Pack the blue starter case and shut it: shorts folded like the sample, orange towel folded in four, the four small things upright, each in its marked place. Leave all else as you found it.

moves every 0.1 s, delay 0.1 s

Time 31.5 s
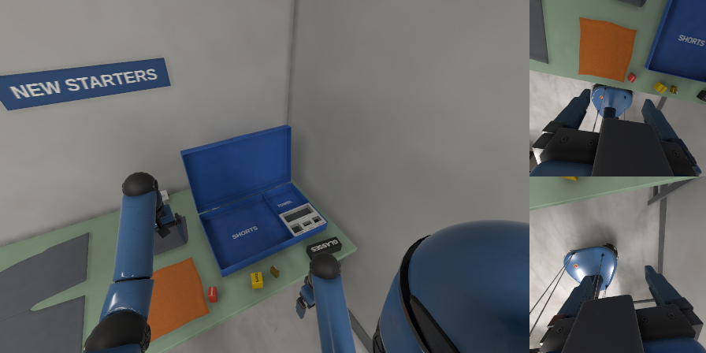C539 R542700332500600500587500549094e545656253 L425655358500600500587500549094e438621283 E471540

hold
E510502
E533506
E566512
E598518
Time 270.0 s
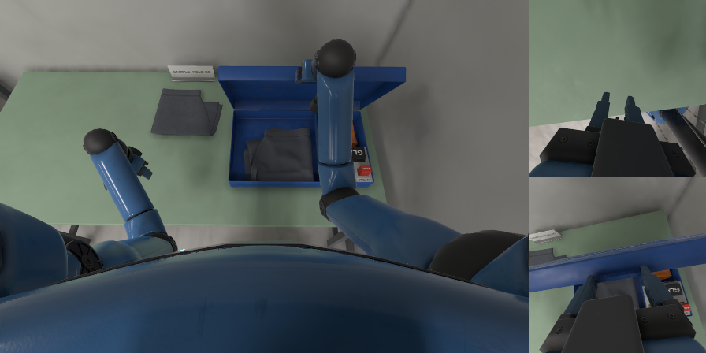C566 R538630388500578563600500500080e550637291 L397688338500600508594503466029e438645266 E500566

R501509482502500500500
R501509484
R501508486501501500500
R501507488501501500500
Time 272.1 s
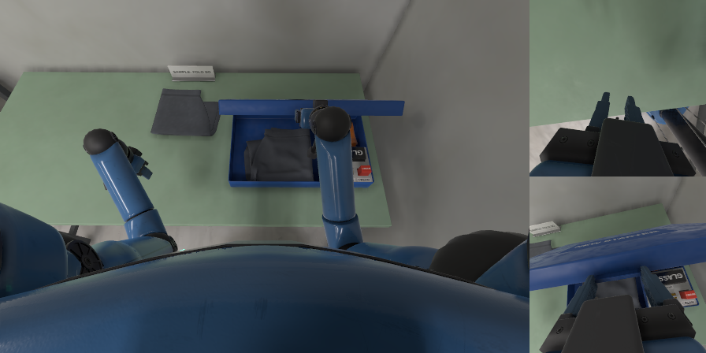C566 R538645367500572570600500500080e555647262 L397688338500600508594503466029e438645266 E500566

R501514485
R501515485502501500500
R501517484502501500500
R501518484502501500500
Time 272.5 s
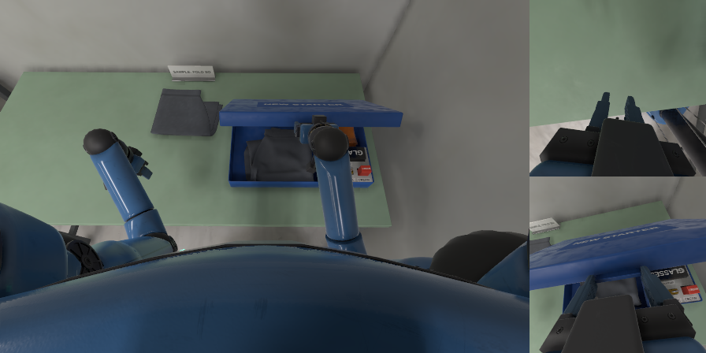C566 R538652361500569572600500501080e558648250 L397688338500600508594503466029e438645266 E500566

R501518485503501500500
R501519485503501500500
R501520485502501500500
R501521485502500500500
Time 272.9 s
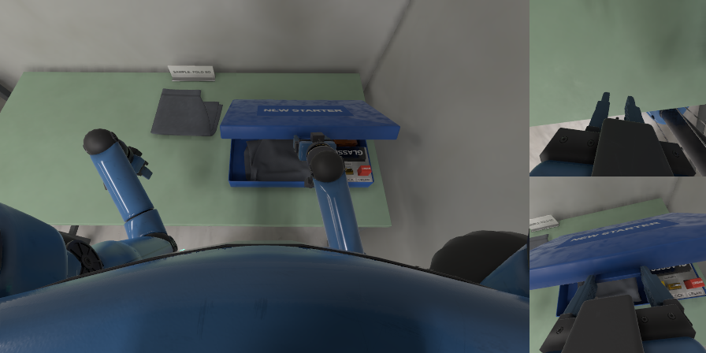C566 R538660354500566575600500500080e561647238 L397688338500600508594503466029e438645266 E500566

R501522486502500500500
R501522486503501500500
R501522487503501500500
R501522488502500500500
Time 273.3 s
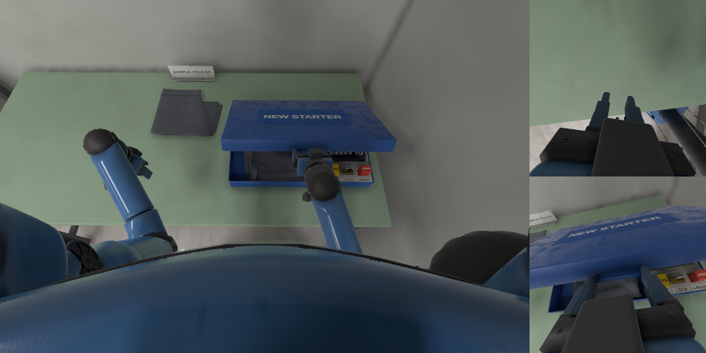C566 R538670349500562578600500500080e565645228 L397688338500600509594503466029e438645266 E500566

R501522489502501500500
R501522490502501500500
R501522490502500500500
R501521491502500500500
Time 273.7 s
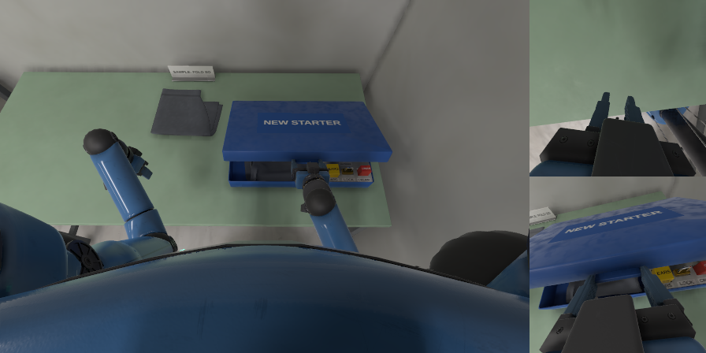C566 R538680344499559581600500500080e568644223 L397688338500600509594503466029e438645267 E500566

R501521492502500500500
R501520492502501500500
R501521493502501500500
R501520494
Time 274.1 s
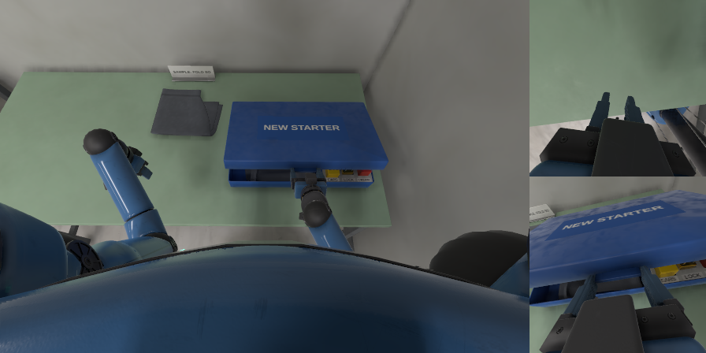C566 R538689341500556583600500500080e570643220 L397688338500600508594503466029e438645266 E500566

R501519495501500500500
R501518495502500500500
R501517496
R501516496501500500500
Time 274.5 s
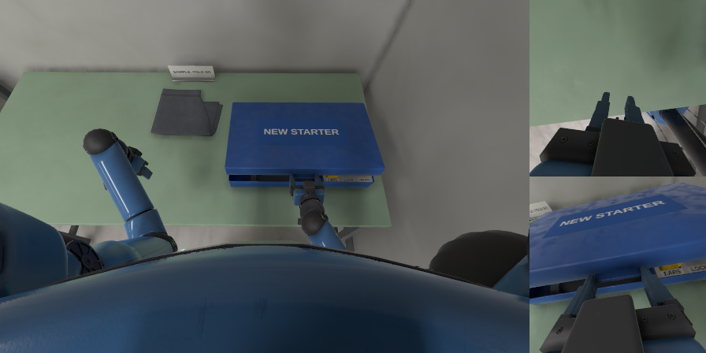C566 R538698340500554584600500500080e571643221 L397688338500600508594503466029e439645266 E500566

R501515497
R501514497501501500500
R501513497
R501512498501500500500
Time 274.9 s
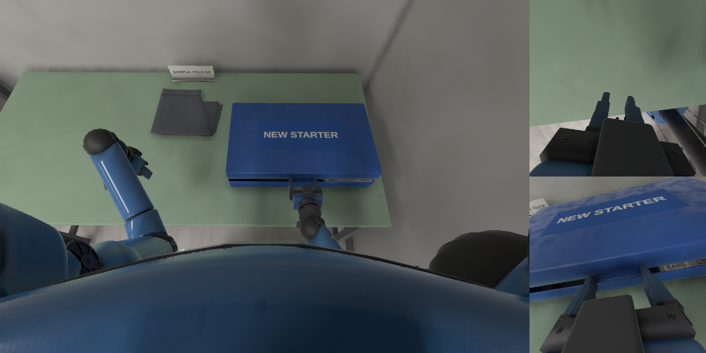C566 R538704339500551586600500500080e571643222 L397688338500600508594503466029e438645266 E500566

R501511498
R501510498
R501508498500500500500
R501507498
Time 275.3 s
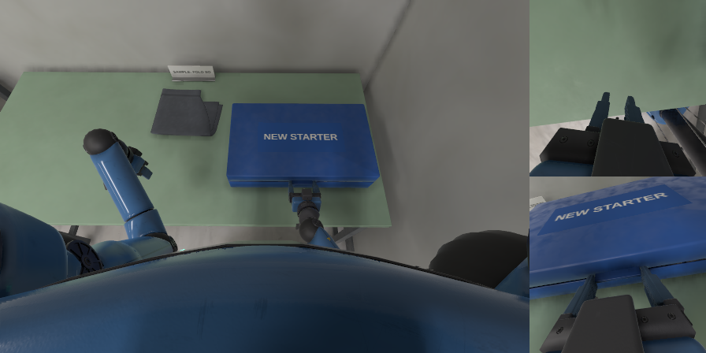C566 R538708338500550586600500500080e571643223 L397688338500600508594503466029e438645266 E500566

R501506498500501500500
R501504498
R501505498
hold
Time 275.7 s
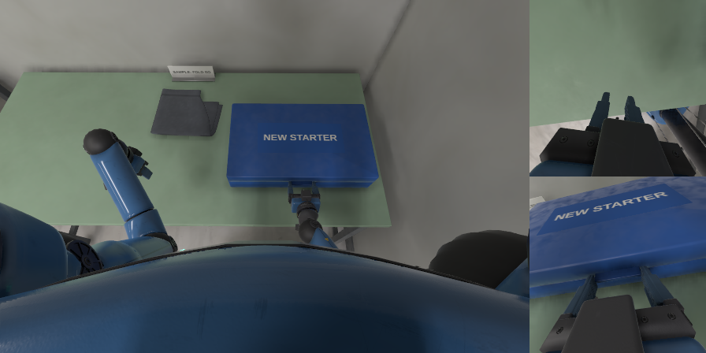C566 R538710339500549587600500500080e570644224 L397688338500600509594503466029e438645267 E500566

hold
R501504498499500500514 L500500500500500500507
R501502498 L500500500500500500515
hold
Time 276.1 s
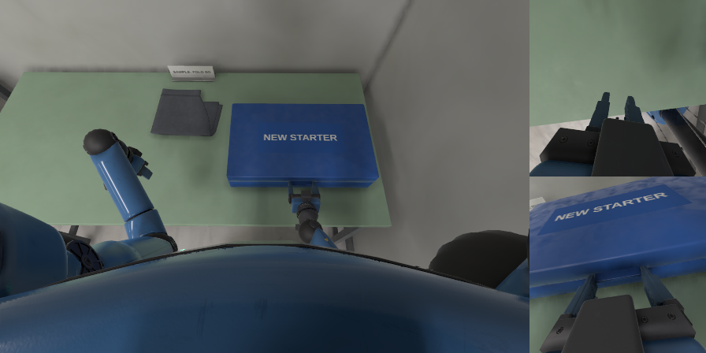C566 R538709338500549587600500500080e570644224 L397688338500600509594503466039e438645266 E500566

hold
hold
R500499499 L500499500500500500507
R500496495499500500500
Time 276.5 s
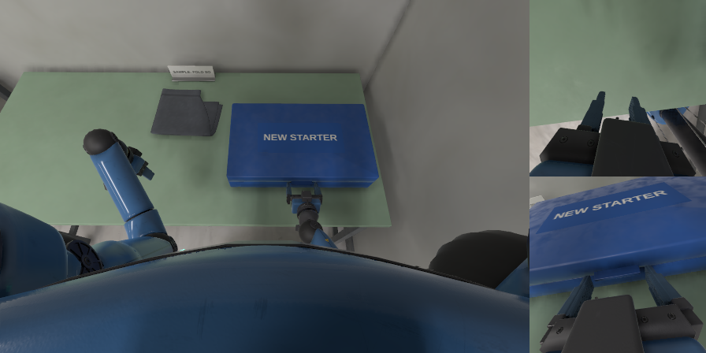C566 R538710338500550587600500500094e570644224 L397688338500600509594503466051e438645267 E500566

R500493490498500500500 L500500500500500500507
R499492488498500500500
R500492488497501500500 L500500500500500500507
R502489490496501500500
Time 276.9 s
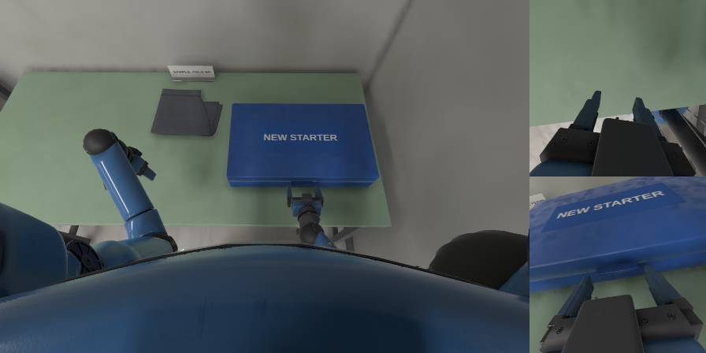C566 R538707333500553585600500500094e574642220 L397688338500600508594503466065e438645266 E500566

R502486492495500500500 L500499500500500500507
R503483493493500500500
R504480491491500500500 L500500500500500500507
R504477490490500500500
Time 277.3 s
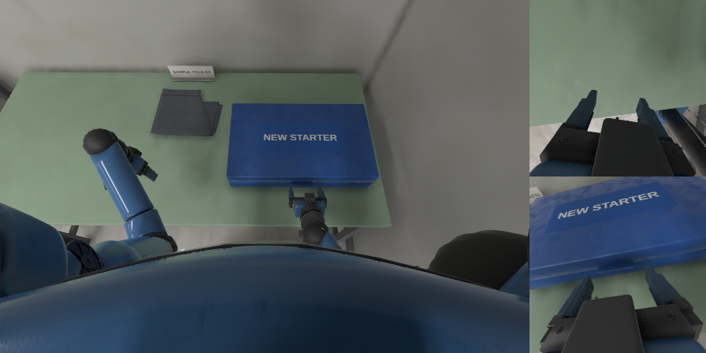C566 R540699329500562579600500500094e576640215 L397688338500600508594503466079e438645266 E500566

R504476489490500500500 L500500500500500500507
R503477489491500500500
R503479490491500500500 L500499500500500500507
R503482491492500500500
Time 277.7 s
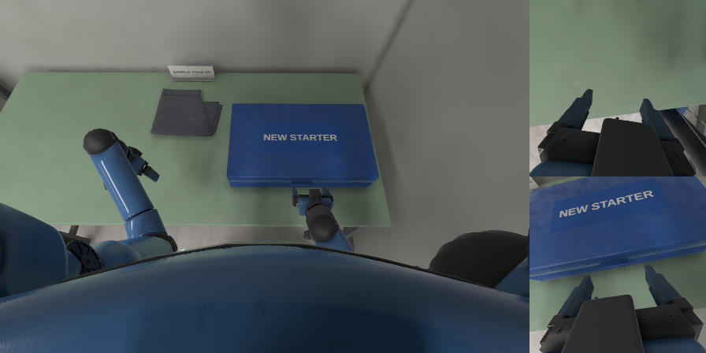C566 R541689324500573569600500500094e575638212 L397688338500600508594503466093e438645267 E500566

R503485493494500500500 L500500500
R502492496496500500500
hold
hold
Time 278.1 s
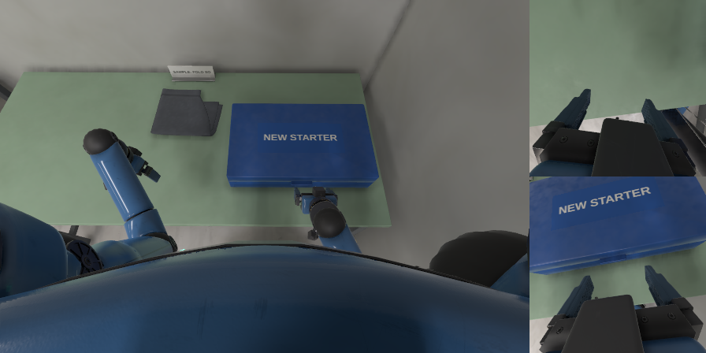C566 R542685322500577564600500500094e574638211 L397688338500600508594503466093e438645267 E500566

hold
hold
hold
R500500501
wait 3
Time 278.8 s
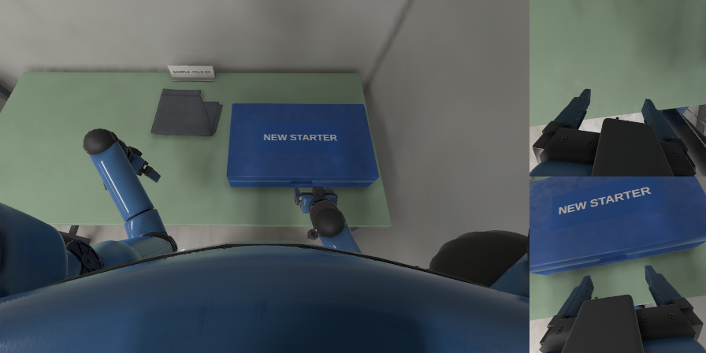C566 R542685323500577564600500500094e574638212 L397688338500600508594503466093e438645267 E500566

hold
hold
hold
hold
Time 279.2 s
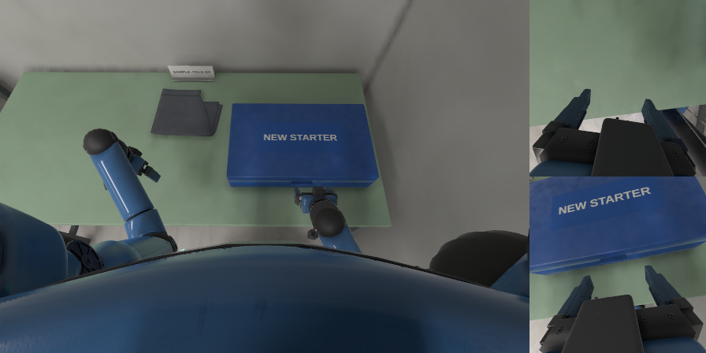C566 R542685323500577564600500500094e574638212 L397688338500600508594503466093e438645267 E500566

hold
hold
hold
hold
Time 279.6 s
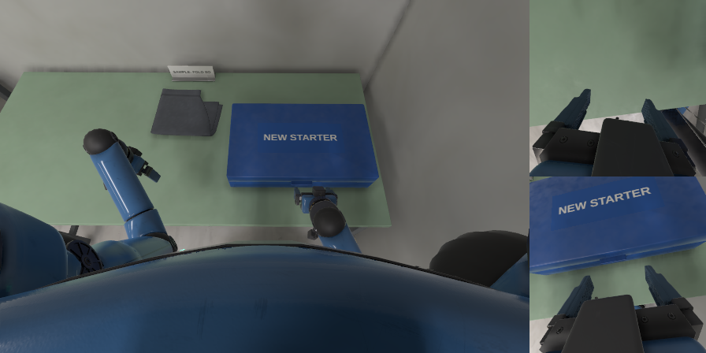C566 R542685323500577564600500500094e574638212 L397688338500600508594503466093e438645267 E500566

done
